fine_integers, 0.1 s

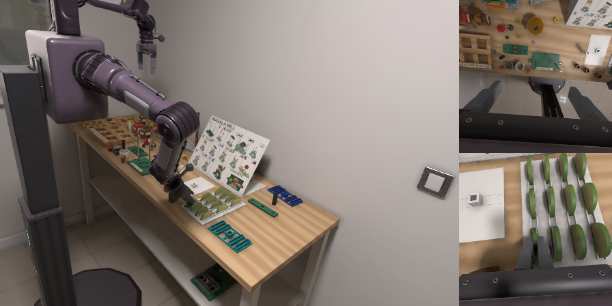R 373 -300 37, 62 0 -79, -1 -100 0, 6. L 444 199 494, 0 0 -100, 0 -100 0, 110. Base. Camera -267 -1113 721, 66 64 -40, 72 -68 10
37263,-30040,3652,29688,-77,10226,637,44376,19851,49417,-31408,2,30,11000,0,0,0

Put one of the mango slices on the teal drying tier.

37161,-30048,4172,29685,-55,10213,765,44387,19831,49410,-31409,1,40,11000,1,1,-2
